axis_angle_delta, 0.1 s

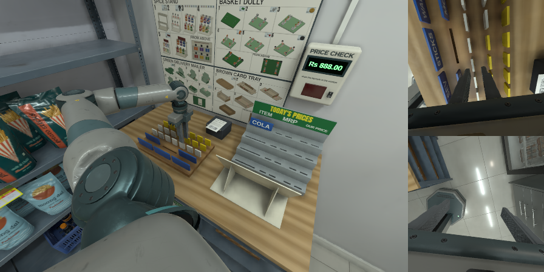R 457 -390 351, 0 0 -100, 0 -100 0, 128. L 343 651 93, 0 -1 -100, 91 42 0, 27. Base. Head 57 41. Camera 98 73 639, 41 64 -65, 84 -54 0

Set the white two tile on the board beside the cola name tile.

right position: 0.0 0.0 0.0
left position: -1.2 0.7 -1.4; rotation: 0.76 0.64 0.12 0.3
base: 0.0 0.0 0.0
